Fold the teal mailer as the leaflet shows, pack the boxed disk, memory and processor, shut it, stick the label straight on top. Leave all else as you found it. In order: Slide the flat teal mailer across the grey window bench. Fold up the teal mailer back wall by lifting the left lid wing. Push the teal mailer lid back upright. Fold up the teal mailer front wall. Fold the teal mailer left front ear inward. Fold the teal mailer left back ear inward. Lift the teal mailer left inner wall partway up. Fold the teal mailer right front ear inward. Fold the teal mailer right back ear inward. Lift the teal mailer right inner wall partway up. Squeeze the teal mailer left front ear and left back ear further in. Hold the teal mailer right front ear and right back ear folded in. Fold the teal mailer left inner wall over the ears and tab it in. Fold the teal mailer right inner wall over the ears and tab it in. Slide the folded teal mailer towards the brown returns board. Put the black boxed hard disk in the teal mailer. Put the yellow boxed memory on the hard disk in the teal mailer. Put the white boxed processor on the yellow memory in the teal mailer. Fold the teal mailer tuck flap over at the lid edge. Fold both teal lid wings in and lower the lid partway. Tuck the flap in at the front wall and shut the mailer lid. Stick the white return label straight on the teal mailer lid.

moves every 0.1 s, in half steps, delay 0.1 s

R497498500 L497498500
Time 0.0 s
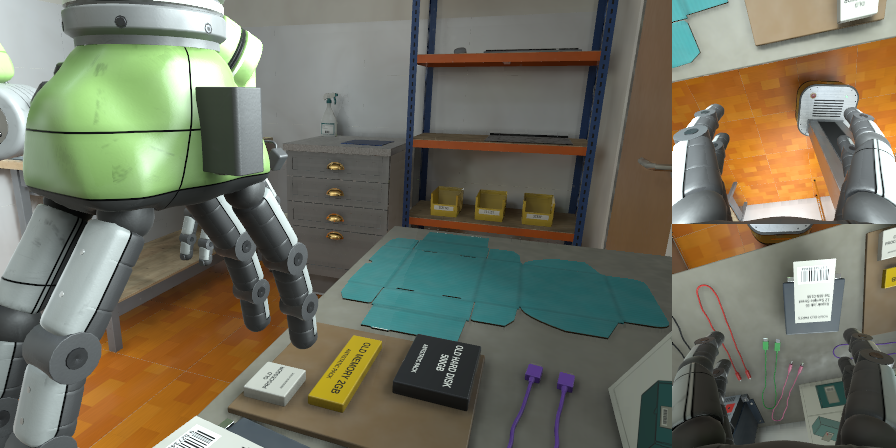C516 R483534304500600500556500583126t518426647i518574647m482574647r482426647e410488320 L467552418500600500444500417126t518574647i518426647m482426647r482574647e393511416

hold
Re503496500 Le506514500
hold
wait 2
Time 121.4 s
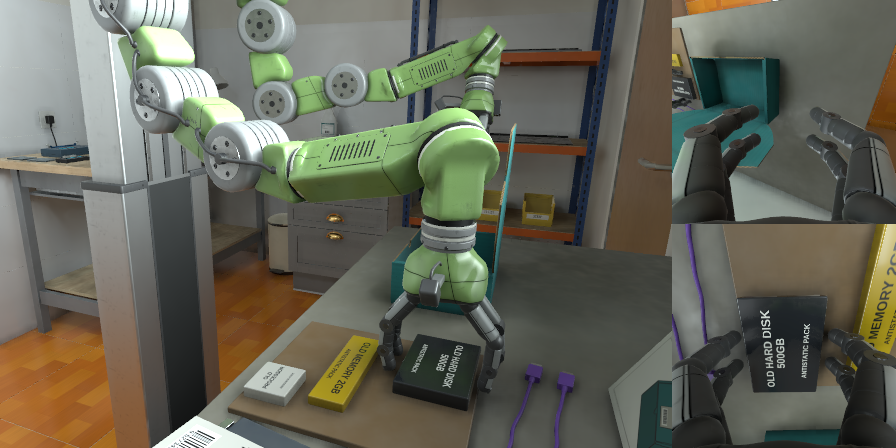C516 R534579381501600500408501539095t519446646i518556647m482557647r482442647e470523425 L574536505486593465534537586055t518536646i518465646m482465646r482535646e509497540

Ri500495500m500496500r500505500
Rt500502500i500495500m500495500r500505500
Rt500503500i500495500m500495500r500505500
Rt500503500i500495500m500495500r500505500
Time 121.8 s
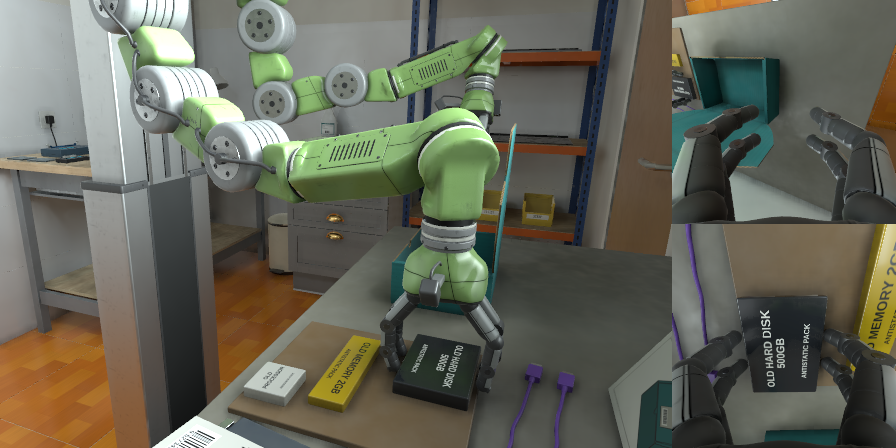C516 R534579381501600500408501539086t519447646i518550647m482551647r482449647e470523425 L574536505486593465534537586055t518536646i518465646m482465646r482535646e509497540

Rt500503500i500495500m500495500r500505500
Rt500503500i500499500m500495500r500501500
Rt500504500i500501500m500499500
Rt499500500i500499500m500499500r500502500
Rt500504500i500491500m500492500r500509500
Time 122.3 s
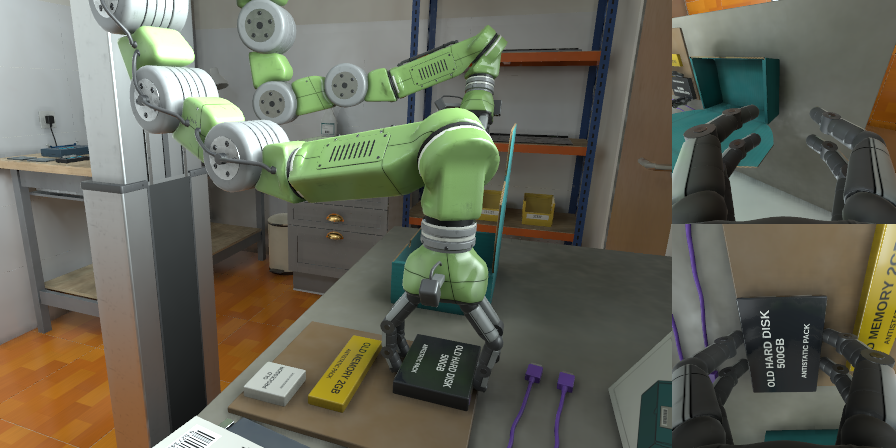C516 R534579381501600500408501539082t519450646i518549647m482549647r482450646e470523425 L574536505486593465534537586055t518536646i518465646m482465646r482535646e509497540

Rt500509500i500483499m500484499r500516499
Rt500512500i500480499m500480499r500520499
hold
Rm500482499
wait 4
R499496502
hold
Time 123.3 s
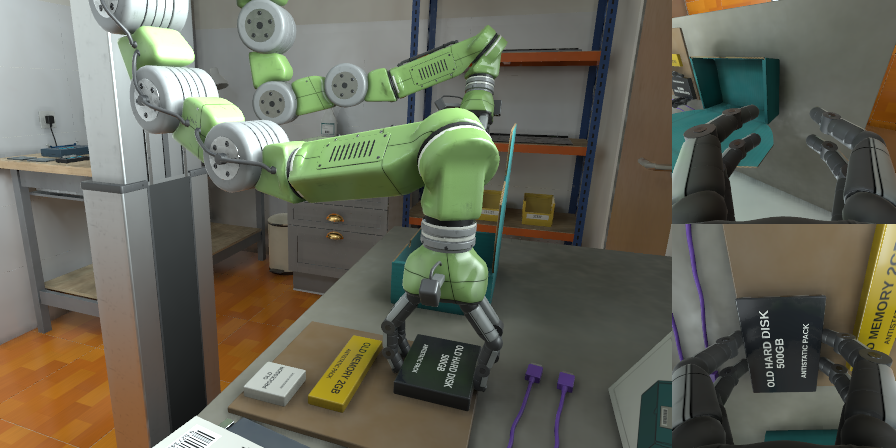C516 R534579381501600500408501539079t518451647i518546647m482546647r482451646e470523425 L574536505486593465534537586055t518536646i518465646m482465646r482535646e509497540

hold
hold
R497452503500502500500
R498410509500506500500e510476498
R499398526500518500500
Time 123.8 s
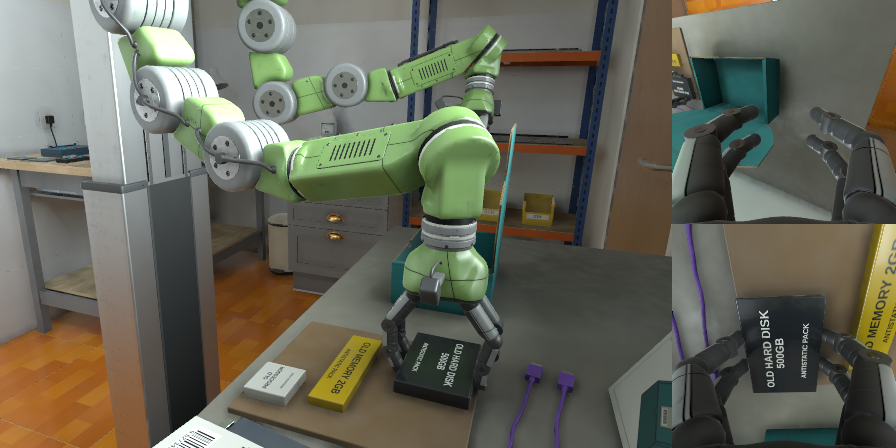C516 R534573381501600500408501540079t518451647i518546647m482546647r482451646e471520425 L574536505486593465534537586055t518536646i518465646m482465646r482535646e509497540

R496422547502530501500
R496444560502536501500
R498462564502538501500
R496478563500540503500
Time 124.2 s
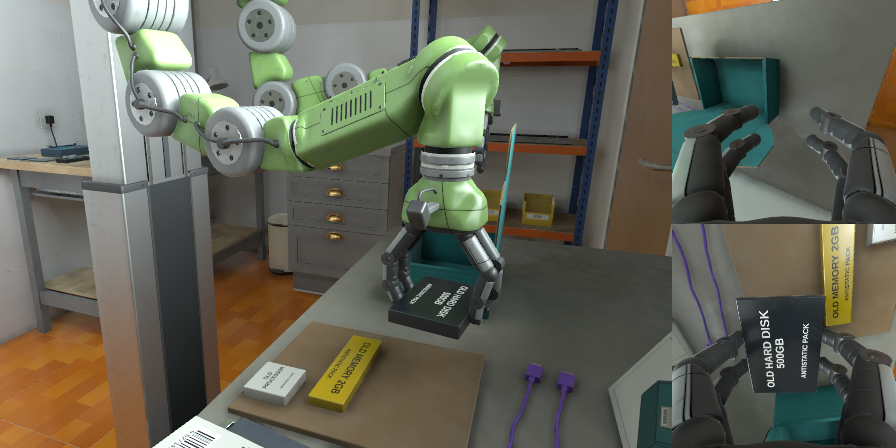C516 R534560389501600500416501555079t518451647i518546647m482546647r482451646e470517429 L574536505486593465534537586055t518536646i518465646m482465646r482535646e509497540

R496482565502540501500
R495486567500540500500
R493488566500540500500
R495492567502540501500
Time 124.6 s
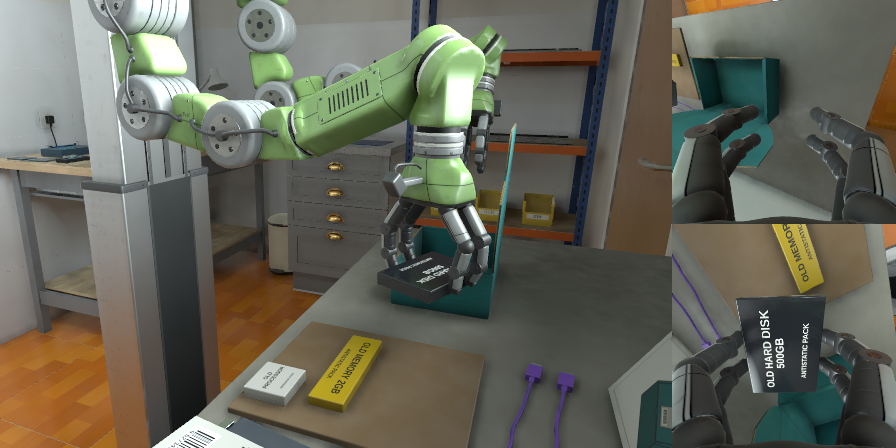C516 R534556403501600499438501578079t518451647i518546647m482546647r482451646e466516438 L574536505486593465534537586055t518536646i518465646m482465646r482535646e509497540

R496492565502538501500
R498494567502538501500
R501494567501540498500
R508496568501540498500
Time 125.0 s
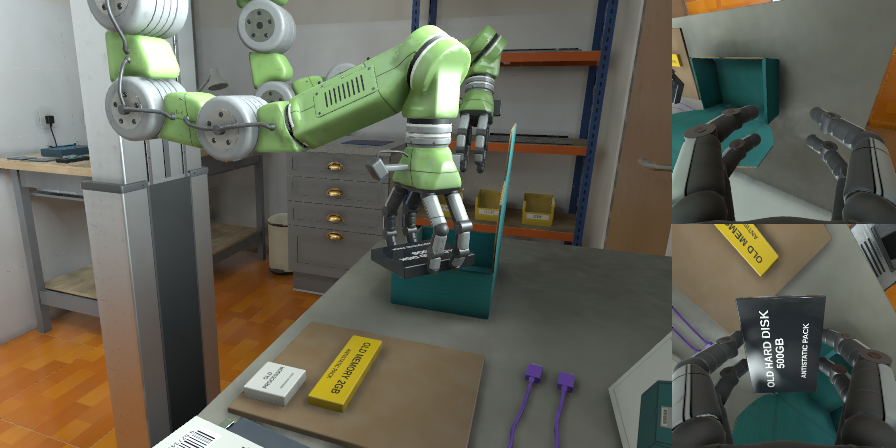C516 R533555417500600499462501592079t518451647i518546647m482546647r482451646e463514444 L574536505486593465534537586055t518536646i518465646m482465646r482535646e509497540

R513498567502538501500
R522502569502538501500
R529504570500540500500
R536504571501540498500
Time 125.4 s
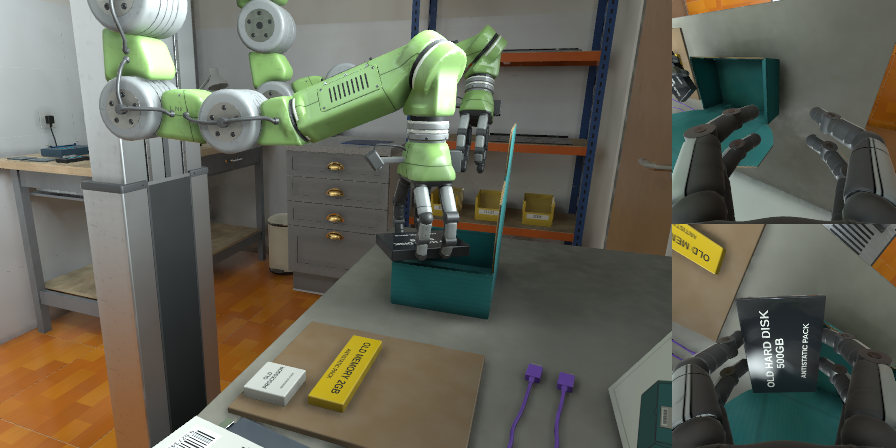C516 R537555431500600499489501599079t518451647i518546647m482546647r482451646e464511449 L574536505486593465534537586055t518536646i518465646m482465646r482535646e509497540

R539504571501538498500
R541504572501538498500e536490523
R541506572500538500500e537490524
R541504572501540498500e539486526
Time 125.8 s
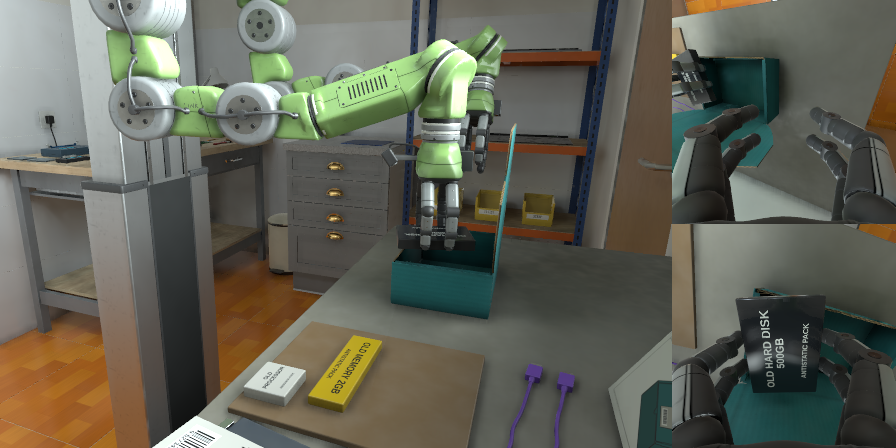C516 R546557446500600500517500599079t518451647i518546647m482546647r482451646e471509454 L574536505487593465534537586055t518536646i518465646m482465646r482535646e509497540

R536504565501536498500e536484523
R521502542501524498500e524490515
R507500517
hold
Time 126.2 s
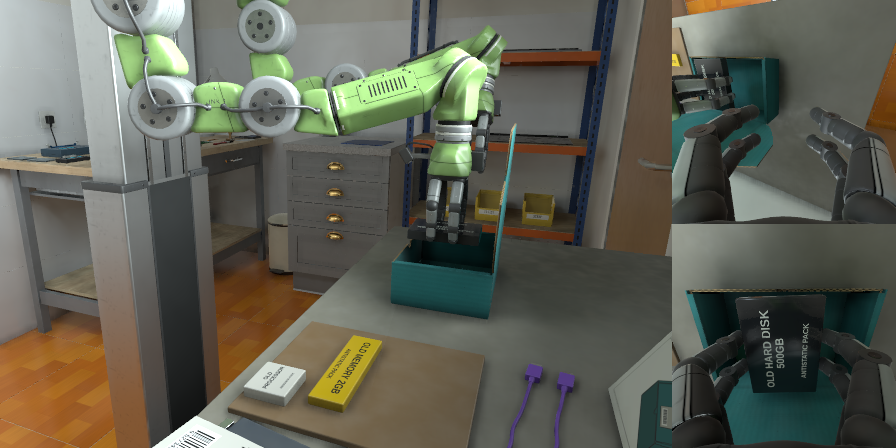C516 R552558457500600500536501593079t518451647i518546647m482546647r482451646e475507457 L574536505486593465534537586055t518536646i518465646m482465646r482535646e509497540

hold
hold
hold
R497498497
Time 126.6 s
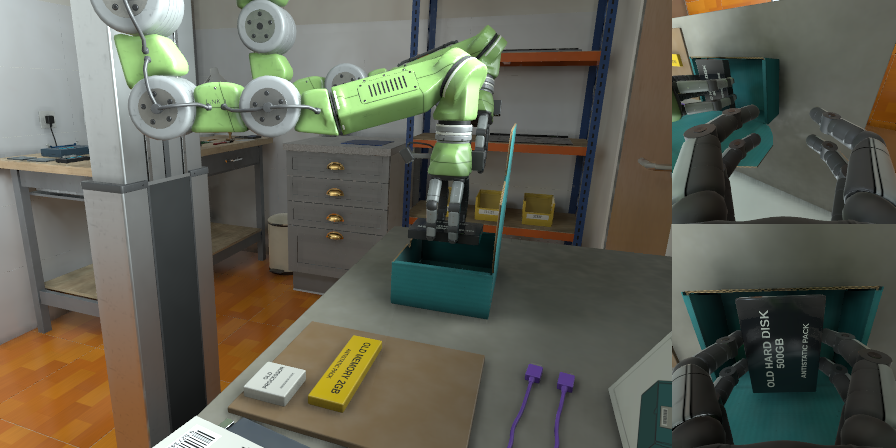C516 R552558457500600500537500593079t518451647i518546647m482546647r482451646e475507457 L574536505486593465534537586055t518536646i518465646m482465646r482535646e509497540

hold
R497498497
hold
hold
R503526497
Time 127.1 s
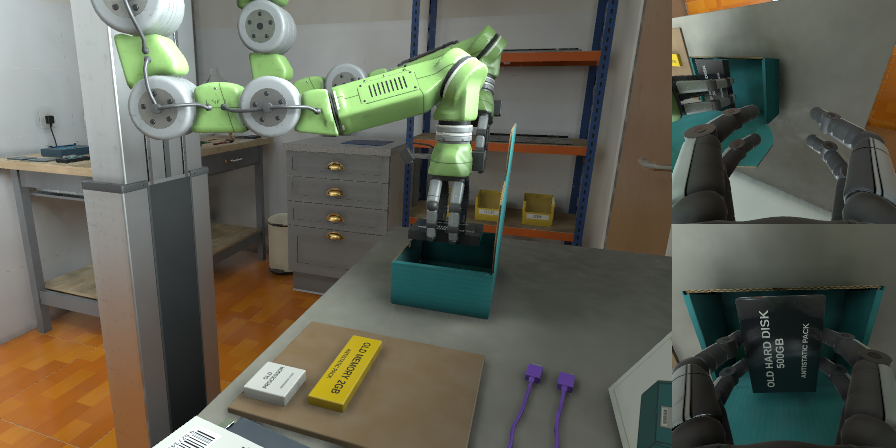C516 R552558456500600500537500593079t518451647i518546647m482546647r482451646e475507457 L574536505486593465534537586055t518536646i518465646m482465646r482535646e509497540

R510554495i499483498m499483498r499520499
R508568494
R507562495
R501556498i499483498m499483499r499520499
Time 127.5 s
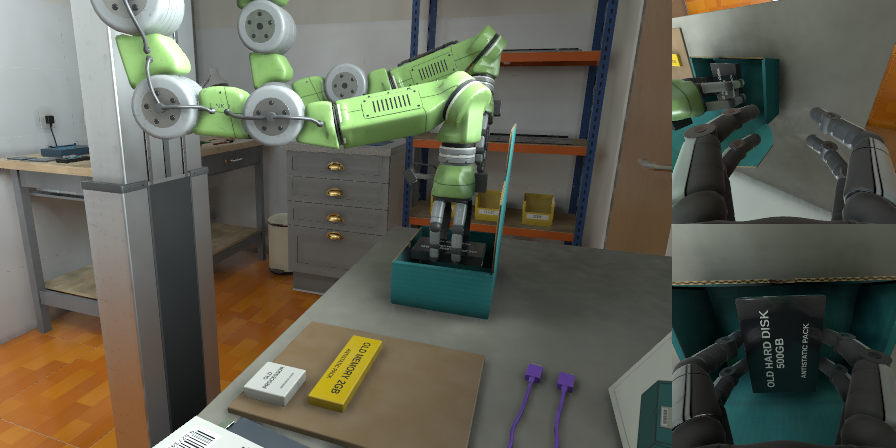C516 R554569456500600500537500593079t518451647i518546647m482546646r482451646e477510457 L574536505486593465534537586055t518536646i518465646m482465646r482535646e509497540

R498550499
R496540499
R496530499t500509500i499487500m499487500r499515500
R497516500t500503500i500496500m500496500r500505500
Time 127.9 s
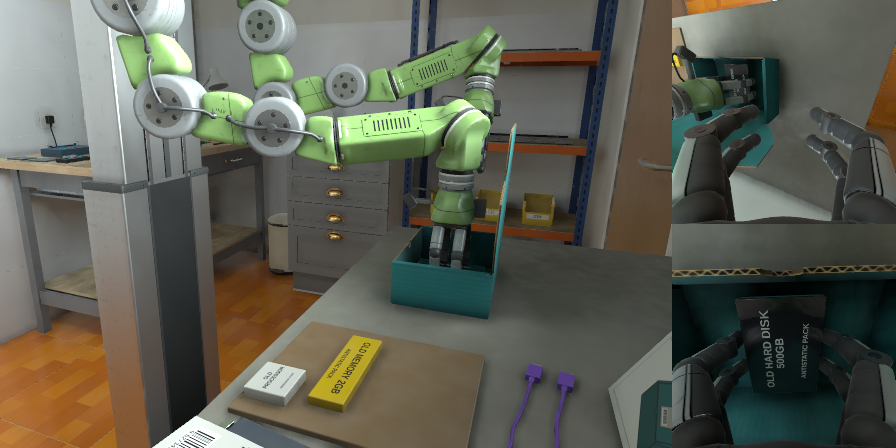C516 R554579455500600500537500593079t518451647i518546647m482546647r482451646e477515457 L574536505486593465534537586055t518536646i518465646m482465646r482535646e509497540

Rt500499500i500501500m500501500r500499500
Rt500498500i500501500m500501500
Rt500498500i500501500m500501500r500498500
Rt500498500i500502500m500502500r500498500
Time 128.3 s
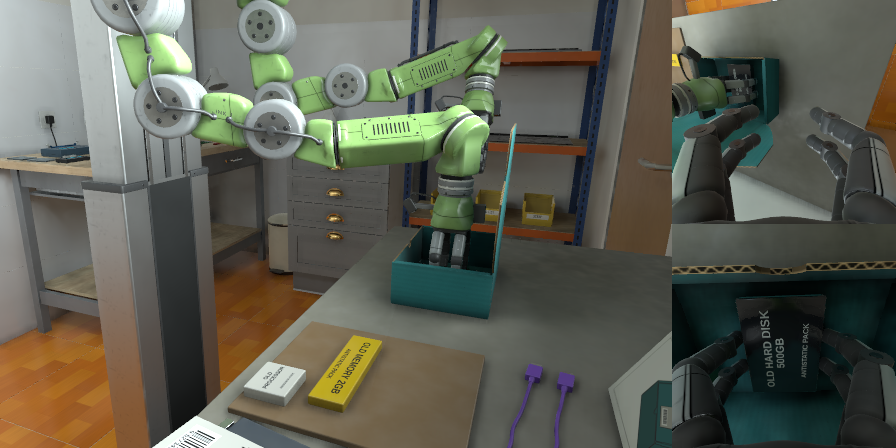C516 R555580456500600500537500593083t518449647i518548647m482548647r482450646e477516457 L574536505486593465534537586055t518536646i518465646m482465646r482535646e509497540

R496498499500498500500t500495500i500507500m500507500r500494500
Rt500491500i500512500m500511500r500490500
Rt500493500i500510500r500492500
R498498499r500496500
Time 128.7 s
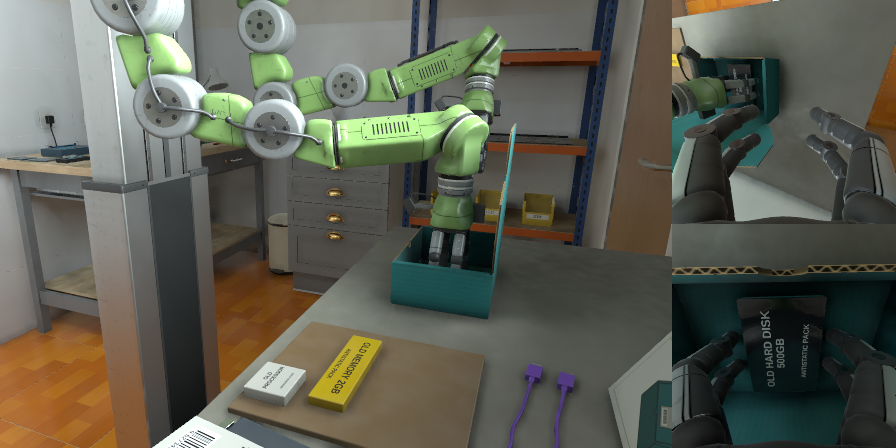C516 R554580456500600500536500593101t518441647i518558647m482558647r482441647e477516457 L574536505486593465534537586055t518536646i518465646m482465646r482535646e509497540

hold
Rm500501500
hold
hold
hold
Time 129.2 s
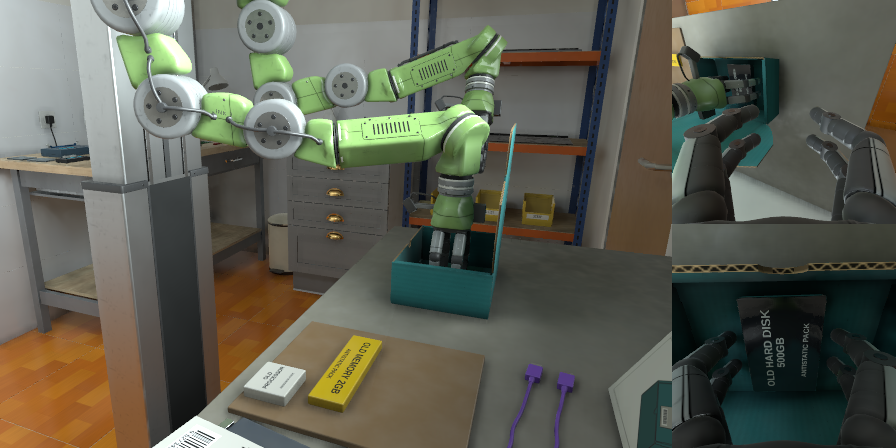C516 R554580455500600500536500593104t518440647i518560647m482560647r482440647e477516457 L574536505486593465534537586055t518536646i518465646m482465646r482535646e509497540

hold
R497456500
R497410500
R498384499
R494392495500498500500t500502500i500498500m500498500r500502500
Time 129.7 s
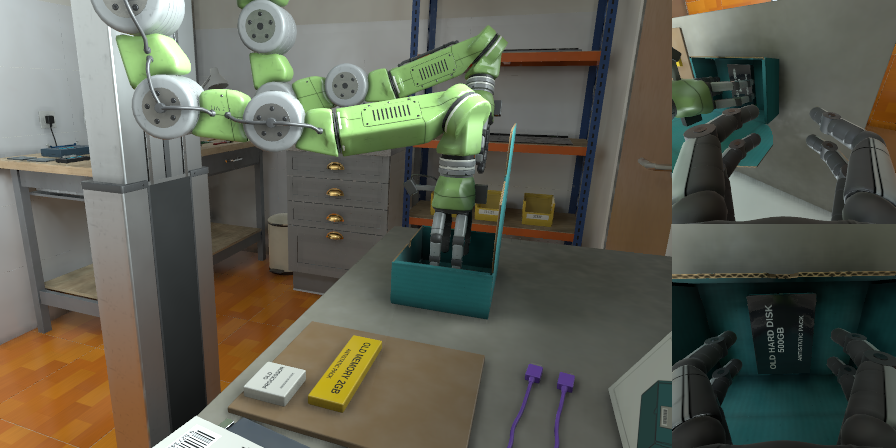C516 R554569456501600500536500593104t518440647i518560647m482560647r482440647e477512457 L574536505486593465534537586055t518536646i518465646m482465646r482535646e509497540

R478428470500486500500t500504501i500495501m500495501r500506501
R461466445500470500500t500502500i500499500m500498500r500502500
R450490430500462503500t500501500i500498500m500497500r500503500
R449492427499460502500t500505500i500492501m500492501r500508501
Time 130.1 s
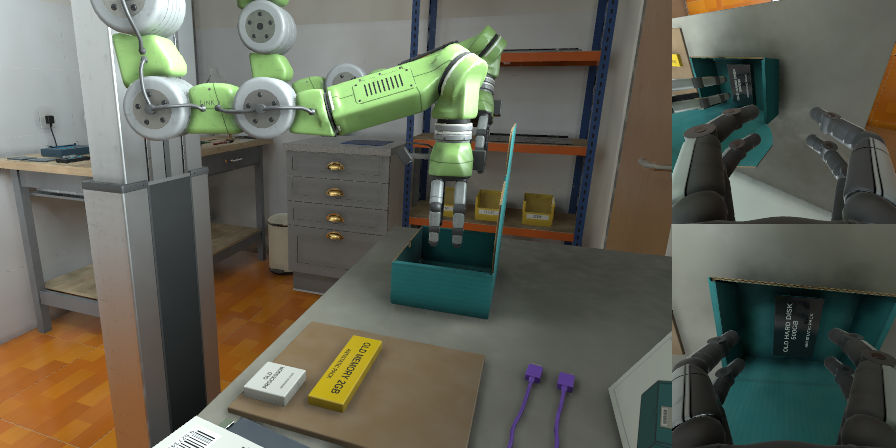C516 R550557448501600500523500597098t518443647i518557647m482557647r482444647e474507455 L574536505486593465534538586055t518536646i518465646m482465646r482535646e509497540

R449492427499460502500t500503500i500497500m500498500r500502500e471522475 Le503498500
R450492430499460502500i500496500m500496500r500504500
R451494431500460500500t500499499i500501499m500501499r500499499
R451494431500460500500i500500499m500499500r500501500
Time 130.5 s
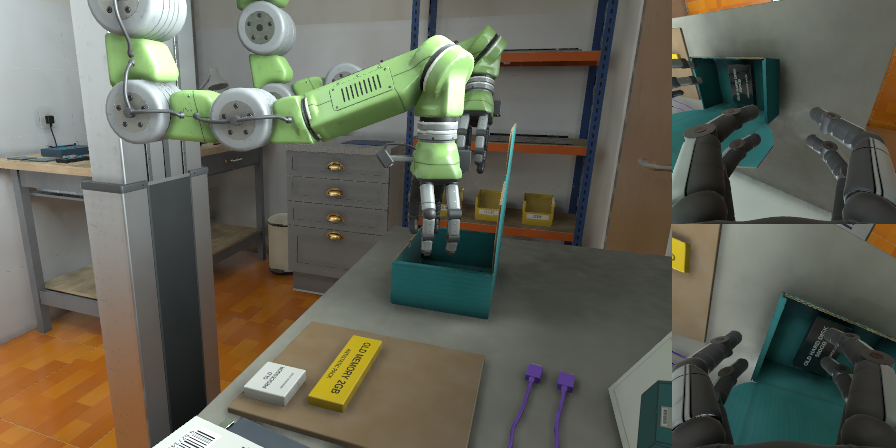C516 R540555434501600500495500600090t518446647i518552647m482552647r482448647e467511450 L574536505486593465534538586055t518536646i518465646m482465646r482535646e509497540

R450498430499462502500t500506500i500492500m500492500r500508500
R450498430499462502500t500505500i500496500m500497500r500503500
R450500430499460502500t500504500i500496500m500497500r500504500e476502479
R450502433499460502500t500507500i500492500m500492500r500508500e476498482
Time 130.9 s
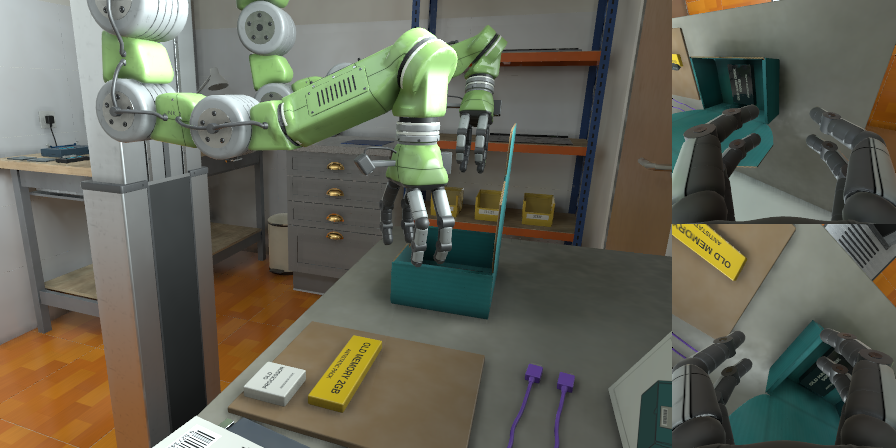C516 R529555418501600500464500593082t518450647i518548647m482548647r482453647e459514444 L574536505486593465534538586055t518536646i518465646m482465646r482535646e509497540

R450504433499460502500t500502500i500499499m500499499r500500499e477500480
R450506433500460500500t500502500i500495499m500495499r500505499e480506480
R450506433500460500500t500499500i500502500m500502500r500498500
R453506435500462500500t500501500i500496500m500497500r500504500
